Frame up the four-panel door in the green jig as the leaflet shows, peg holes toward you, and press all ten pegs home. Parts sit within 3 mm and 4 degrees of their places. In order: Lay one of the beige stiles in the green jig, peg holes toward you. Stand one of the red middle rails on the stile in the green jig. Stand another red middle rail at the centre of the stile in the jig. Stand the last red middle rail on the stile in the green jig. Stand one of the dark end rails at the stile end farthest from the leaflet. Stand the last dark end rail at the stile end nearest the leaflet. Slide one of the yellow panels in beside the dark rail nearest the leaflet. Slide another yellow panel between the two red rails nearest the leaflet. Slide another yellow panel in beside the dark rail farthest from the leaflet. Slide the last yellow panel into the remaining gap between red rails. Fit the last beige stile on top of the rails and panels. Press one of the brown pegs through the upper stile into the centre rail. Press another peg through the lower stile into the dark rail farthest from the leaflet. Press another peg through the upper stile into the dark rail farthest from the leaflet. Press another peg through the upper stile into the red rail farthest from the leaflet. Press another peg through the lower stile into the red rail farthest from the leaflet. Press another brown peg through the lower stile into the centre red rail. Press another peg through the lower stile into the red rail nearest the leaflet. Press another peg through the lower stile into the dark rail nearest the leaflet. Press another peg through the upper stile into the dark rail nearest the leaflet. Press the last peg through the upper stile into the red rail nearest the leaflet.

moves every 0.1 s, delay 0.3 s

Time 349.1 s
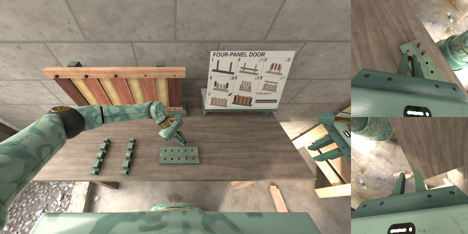C552 R609595285500600500519500598024e637545218 L511638316561571464441510419012e422571299 E500551

L493504517515508509500
L494504517515508509500
L494503517515508509500
L494503517515509509500
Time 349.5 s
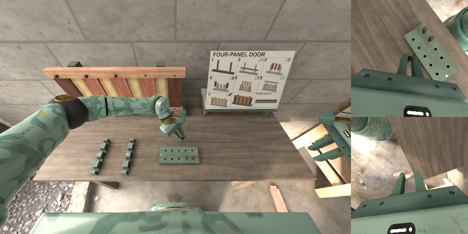C552 R609595285500600500519500598024e637545218 L508640325545586476428518433012e428563304 E500551

L494503517515509509500
L495503518515509509500
L495502518515508509500
L495502517515508509500
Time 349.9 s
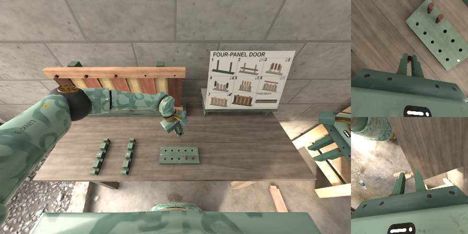C552 R609595285500600500519500598024e637545218 L506641331532594489419521445012e431558305 E500551

L494502517515509509500
L494501518515509509500
L495501518515508508500
L495501518515508509500
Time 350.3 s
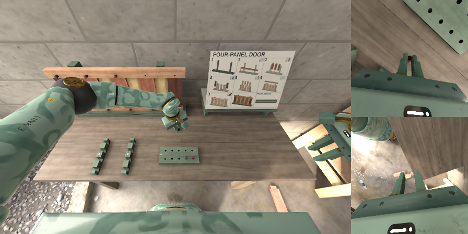C552 R609595285500600500519500598024e637545218 L504643339519598507410520461012e437553306 E500551

L495501517515508509500
L495500518515509509500
L496500518515509508500
L496500518515509509500
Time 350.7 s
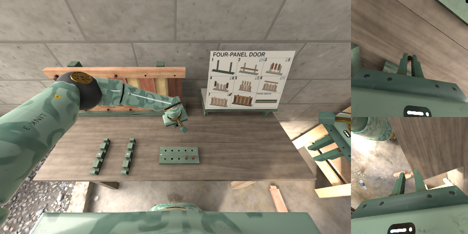C552 R609595285500600500519500598024e637545218 L502643347509596526404515477012e442550307 E500551

L496501521515508509500
L497501524513507508500
L498501526509505505500e505512497
L499501524e499516497
